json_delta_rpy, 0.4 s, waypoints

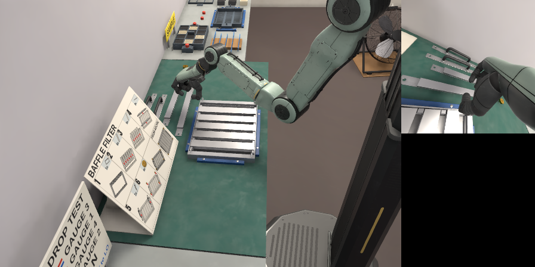R 630 -234 72, 3 0 -100, 98 -22 3, 21, tips 22 28 128, 23 84 130, 8 53 90, -13 49 80. Base. Camera 193 910 976, 24 -70 -67, -96 -27 -6

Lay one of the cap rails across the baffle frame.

{"arm": {"position": {"x": 19.7, "y": -55.2, "z": -28.8}, "rotation": {"roll": 0.1, "pitch": 1.0, "yaw": 18.4}, "thumb": {"thumb_x": -0.3, "thumb_y": 0.4, "thumb_z": 0.2}, "index": {"index_x": 0.0, "index_y": -0.1, "index_z": -0.1}, "middle": {"middle_x": 0.0, "middle_y": 0.0, "middle_z": -0.4}, "ring": {"ring_x": 0.0, "ring_y": 0.0, "ring_z": 0.3}}}
